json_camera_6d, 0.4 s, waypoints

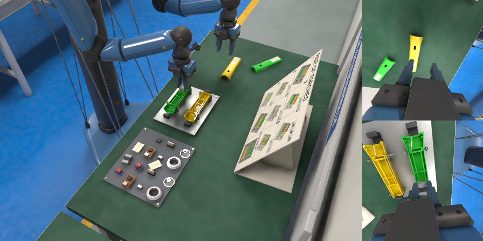R 6 -140 1276, 2 66 75, -88 -35 33, 23. L 186 -299 1367, 2 66 75, -88 -35 33, 46. Base. Camera 940, -2 -66 -75
{"right": {"position": [0.006, -0.140, 1.276], "rotation": [-0.476, 0.671, -0.569, -0.879, -0.346, 0.327], "gripper": 0.023}, "left": {"position": [0.186, -0.299, 1.367], "rotation": [-0.482, 0.667, -0.568, -0.876, -0.353, 0.328], "gripper": 0.046}, "base": [0.000, 0.000, 0.000]}

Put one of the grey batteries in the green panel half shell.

{"right": {"position": [0.008, -0.135, 1.288], "rotation": [-0.476, 0.671, -0.568, -0.879, -0.349, 0.324], "gripper": 0.015}, "left": {"position": [0.186, -0.299, 1.367], "rotation": [-0.483, 0.666, -0.568, -0.876, -0.354, 0.328], "gripper": 0.046}, "base": [0.000, 0.000, 0.000]}
